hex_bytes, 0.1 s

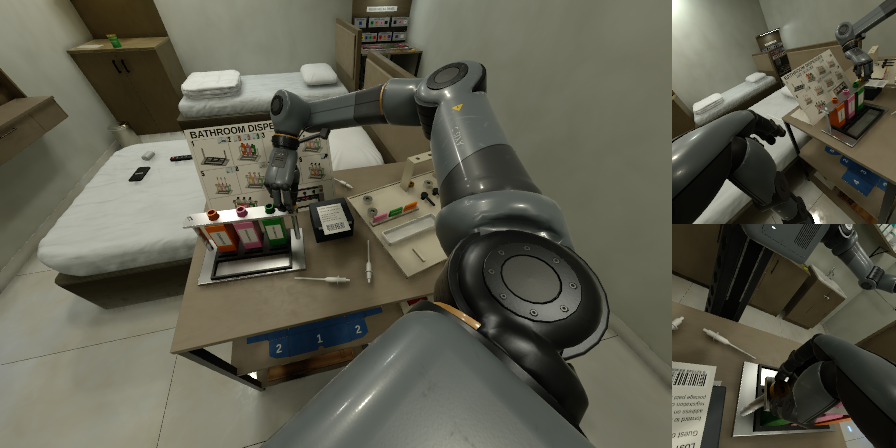R -119 404 440, 1 100 0, -27 0 -96, 18, tips 17 29 123, 25 64 125, 6 62 124, -14 42 56. L -629 260 150, 34 94 6, -15 11 -98, 96, tips 17 13 122, 29 -106 123, 6 -107 125, -18 -107 121. Base. Head -38 48. Camera 564, 0 74 67, 100 0 0

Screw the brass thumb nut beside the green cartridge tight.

8058048017F7806A9EF59800800800800800800800800800800800800800800800800800800000800800800800800800800800800800800800800800800800800
